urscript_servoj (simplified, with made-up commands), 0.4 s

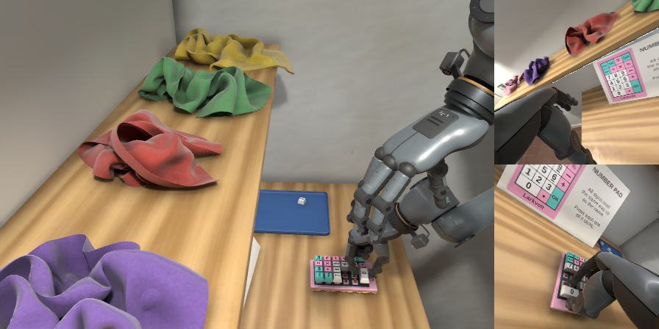R joints -32 12 -25 127 -34 -76 65, 359 -264 44, 0 0 -100, 73 -68 1, 10, tips 16 27 124, 25 63 125, 6 44 72, -13 40 65. L joints 89 52 -59 109 -112 93 -107, 500 0 393, 0 0 -100, -100 0 0, 96, tips 17 13 122, 29 -106 123, 6 -107 125, -18 -107 121. Torso joints 727. Camera 825 399 715, -27 -84 -47, -95 32 -3
right: servoj([-0.5528, 0.2162, -0.4326, 2.2086, -0.5867, -1.3241, 1.1335])
right: rq_move(229)
right: set_thumb([0.016, 0.027, 0.124])
right: set_index([0.025, 0.063, 0.125])
right: set_middle([0.006, 0.044, 0.072])
right: set_ring([-0.013, 0.040, 0.065])
left: servoj([1.5486, 0.9086, -1.0222, 1.8977, -1.9580, 1.6185, -1.8738])
left: rq_move(0)
left: set_thumb([0.017, 0.013, 0.122])
left: set_index([0.029, -0.106, 0.123])
left: set_middle([0.006, -0.107, 0.125])
left: set_ring([-0.018, -0.107, 0.121])
set_torso([0.727])

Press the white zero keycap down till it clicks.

right: servoj([-0.5689, 0.2212, -0.4442, 2.2164, -0.6273, -1.3013, 1.1564])
right: set_thumb([0.017, 0.027, 0.124])
right: set_index([0.025, 0.064, 0.125])
right: set_middle([0.006, 0.044, 0.074])
right: set_ring([-0.013, 0.040, 0.066])
left: servoj([1.5487, 0.9093, -1.0218, 1.8990, -1.9578, 1.6189, -1.8732])
